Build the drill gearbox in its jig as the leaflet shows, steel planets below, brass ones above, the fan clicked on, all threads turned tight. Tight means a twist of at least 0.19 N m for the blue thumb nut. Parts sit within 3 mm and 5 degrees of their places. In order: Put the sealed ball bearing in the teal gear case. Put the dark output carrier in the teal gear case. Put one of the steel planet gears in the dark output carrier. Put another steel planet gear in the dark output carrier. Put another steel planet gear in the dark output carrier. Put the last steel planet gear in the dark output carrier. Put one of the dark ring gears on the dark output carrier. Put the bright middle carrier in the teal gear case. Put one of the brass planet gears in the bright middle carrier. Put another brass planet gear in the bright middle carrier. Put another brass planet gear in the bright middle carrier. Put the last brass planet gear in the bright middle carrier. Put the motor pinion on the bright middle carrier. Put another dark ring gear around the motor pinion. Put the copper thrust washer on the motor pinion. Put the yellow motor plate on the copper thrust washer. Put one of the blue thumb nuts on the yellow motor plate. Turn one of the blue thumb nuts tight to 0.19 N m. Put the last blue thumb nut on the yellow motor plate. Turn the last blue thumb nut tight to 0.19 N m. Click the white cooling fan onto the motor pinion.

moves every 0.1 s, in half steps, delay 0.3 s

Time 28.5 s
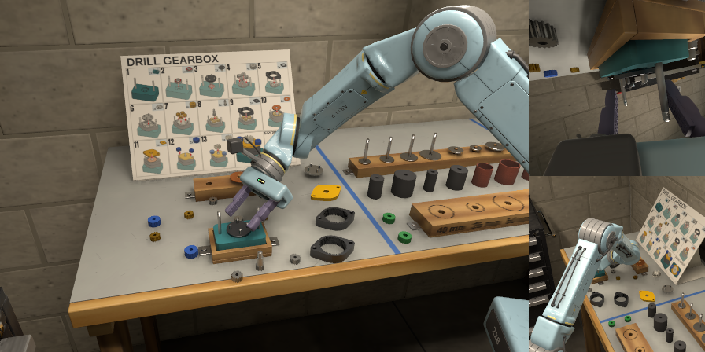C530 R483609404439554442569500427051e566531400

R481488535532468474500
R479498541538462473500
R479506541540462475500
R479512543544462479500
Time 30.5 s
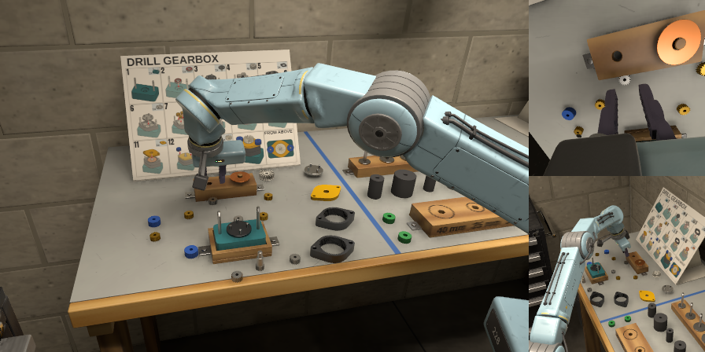C530 R468612437494596527598500522026e542552384

R502540498
R502544498500498500500
R500542498
R500530498
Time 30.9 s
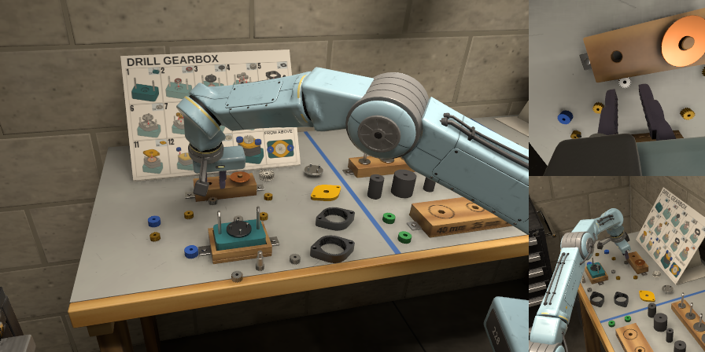C530 R468617437493596527597500523026e541553384

R502520498
R502508500
hold
hold
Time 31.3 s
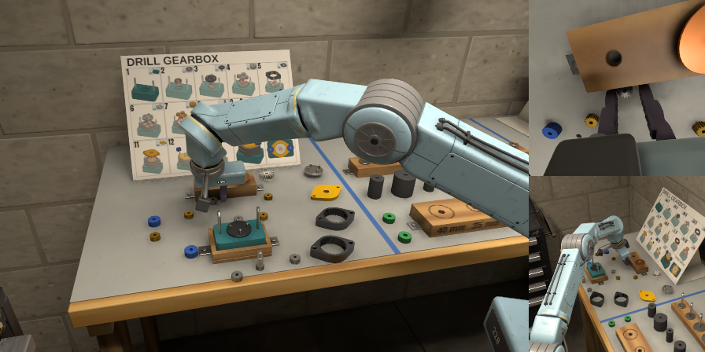C530 R468624436493596527597500523026e540555384

R502500500500500500473
hold
hold
hold
hold
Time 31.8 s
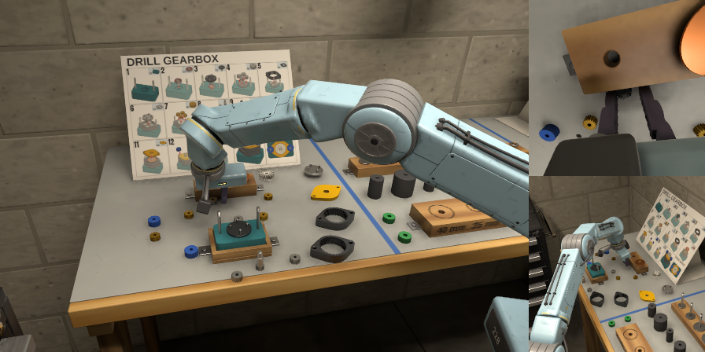C530 R469625436493596527597500523025e540555384

hold
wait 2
R500488500
R500472498
R503448490
